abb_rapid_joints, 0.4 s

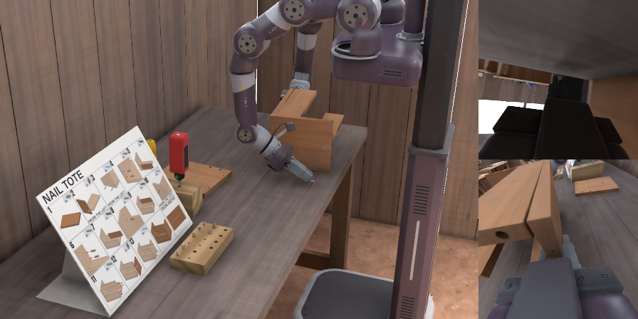R joints 31 95 22 57 -126 -74 5, 343 -155 836, -7 94 -34, 100 8 0, 20. L joints 4 89 27 69 8 49 -1, 182 174 794, -80 -15 -59, 19 -98 0, 3. Torso joints 872. Base. Camera -264 1884 1663, 33 -85 -42, -93 -36 0
T_ROB_R: MoveAbsJ [30.5,94.7,22.5,57.2,-126.4,-73.5,4.8], vmax, fine, tool0;
T_ROB_R: g_MoveTo 20.2;
T_ROB_L: MoveAbsJ [3.8,88.7,27.1,69.0,7.6,49.3,-1.2], vmax, fine, tool0;
T_ROB_L: g_MoveTo 2.5;
Set_torso [872.1];
Set_base [0.0,0.0,0.0];

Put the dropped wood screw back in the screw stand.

T_ROB_R: MoveAbsJ [30.4,94.4,22.6,57.5,-126.4,-73.2,4.6], vmax, fine, tool0;
T_ROB_R: g_MoveTo 0.0;
T_ROB_L: MoveAbsJ [3.9,83.6,28.6,73.5,7.6,48.6,-1.3], vmax, fine, tool0;
T_ROB_L: g_MoveTo 0.1;
